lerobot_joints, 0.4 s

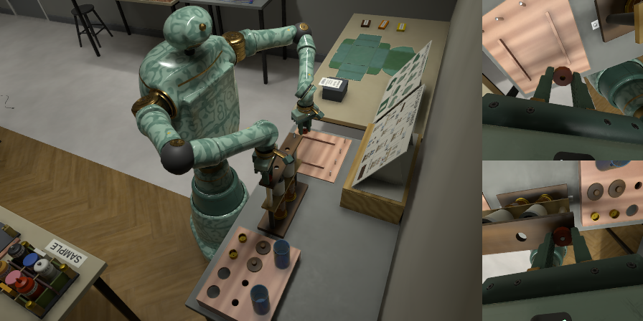R joints 108 33 -111 110 -110 87 -143, 423 -130 334, 0 0 -100, 20 -98 0, 28. L joints 89 59 -113 120 96 -81 56, 367 270 218, 0 0 -100, -52 -86 0, 29. Torso joints 398. Base. Camera 866 -772 1234, -46 53 -72, 82 56 -11
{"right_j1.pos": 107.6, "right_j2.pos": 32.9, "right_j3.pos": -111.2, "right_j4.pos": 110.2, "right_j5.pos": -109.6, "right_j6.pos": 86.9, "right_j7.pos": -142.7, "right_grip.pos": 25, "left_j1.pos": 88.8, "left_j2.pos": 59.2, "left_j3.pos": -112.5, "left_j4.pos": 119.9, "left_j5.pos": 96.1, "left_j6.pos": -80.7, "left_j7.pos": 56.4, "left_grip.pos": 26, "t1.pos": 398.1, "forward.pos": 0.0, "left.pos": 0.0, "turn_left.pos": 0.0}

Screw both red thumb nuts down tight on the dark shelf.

{"right_j1.pos": 107.5, "right_j2.pos": 32.8, "right_j3.pos": -111.3, "right_j4.pos": 110.1, "right_j5.pos": -109.6, "right_j6.pos": 86.9, "right_j7.pos": -142.7, "right_grip.pos": 0, "left_j1.pos": 100.2, "left_j2.pos": 49.9, "left_j3.pos": -109.9, "left_j4.pos": 120.1, "left_j5.pos": 111.8, "left_j6.pos": -89.2, "left_j7.pos": 82.2, "left_grip.pos": 0, "t1.pos": 398.0, "forward.pos": 0.0, "left.pos": 0.1, "turn_left.pos": 0.0}
